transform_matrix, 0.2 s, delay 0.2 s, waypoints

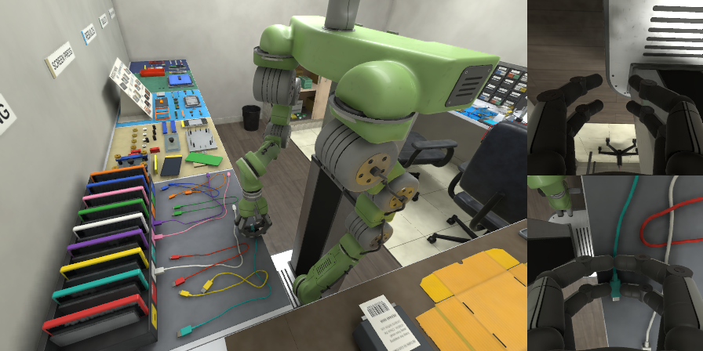R 209 10 828, 2 21 -98, 100 -8 0, 0, tips 19 -8 130, 18 6 130, -18 12 129, -18 -12 131. L 17 198 462, -27 0 -96, 0 -100 0, 30, tips 18 23 147, 18 -23 147, -18 -23 147, -18 23 147. Base. Camera 379 489 1495, -29 -72 -63, -94 34 4
right matrix: 0.075 0.997 0.018 0.209 0.975 -0.078 0.206 0.010 0.207 0.002 -0.978 0.828; gripper: 0.000; thumb: 0.019 -0.008 0.130; index: 0.018 0.006 0.130; middle: -0.018 0.012 0.129; ring: -0.018 -0.012 0.131
left matrix: 0.964 0.003 -0.265 0.017 0.003 -1.000 0.000 0.198 -0.265 -0.001 -0.964 0.462; gripper: 0.030; thumb: 0.018 0.023 0.147; index: 0.018 -0.023 0.147; middle: -0.018 -0.023 0.147; ring: -0.018 0.023 0.147
base: 0.000 0.000 0.000

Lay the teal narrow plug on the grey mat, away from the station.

right matrix: 0.060 0.998 0.015 0.209 0.976 -0.062 0.208 0.010 0.208 0.002 -0.978 0.826; gripper: 0.023; thumb: 0.019 -0.020 0.131; index: 0.018 0.020 0.130; middle: -0.018 0.021 0.131; ring: -0.018 -0.021 0.130
left matrix: 0.964 0.003 -0.266 0.018 0.003 -1.000 0.000 0.198 -0.266 0.000 -0.964 0.462; gripper: 0.029; thumb: 0.018 0.023 0.146
base: -0.001 -0.001 0.000
